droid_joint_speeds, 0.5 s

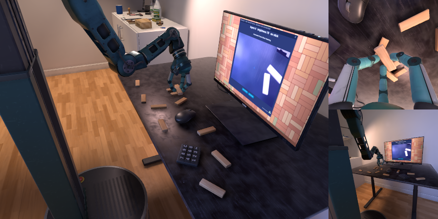R joints -19 20 91 -42 -105 -105, 491 65 813, 0 -1 -100, -35 94 -1, 26, tips 0 -19 151, 23 13 153, -16 9 150. Torso joints 655. Base. Camera 82 -748 1282, 31 78 -55, 93 -37 0

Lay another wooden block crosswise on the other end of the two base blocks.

[-0.37, 0.11, -0.32, 0.03, 0.16, 0.12, 0.92, 0.000, 0.000, 0.000, 0.000, 0.000, 0.000, 0.000, 0.000, 0.000, 0.000, 0.000, 0.000, 0.000]
